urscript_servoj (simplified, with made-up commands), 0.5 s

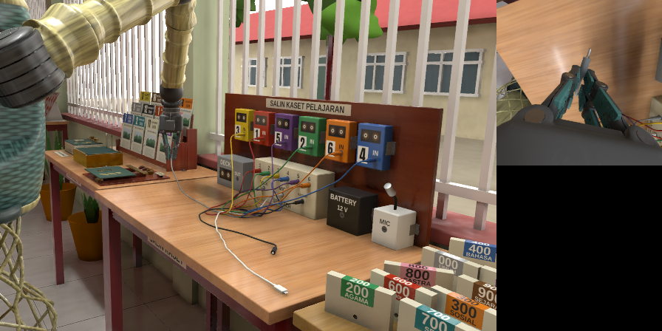R joints 121 -5 38 86 -41 -47 12, 758 149 150, 1 1 -100, 70 -72 0, 10. Torso joints 690. Base. Camera -325 -1123 425, 76 63 -18, 64 -76 3
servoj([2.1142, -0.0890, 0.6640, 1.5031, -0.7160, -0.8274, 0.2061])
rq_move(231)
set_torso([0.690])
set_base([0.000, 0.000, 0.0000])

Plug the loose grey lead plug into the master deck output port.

servoj([2.0906, -0.0738, 0.5207, 1.4650, -0.6059, -0.7670, 0.5544])
rq_move(255)
set_base([0.000, 0.000, -0.0005])
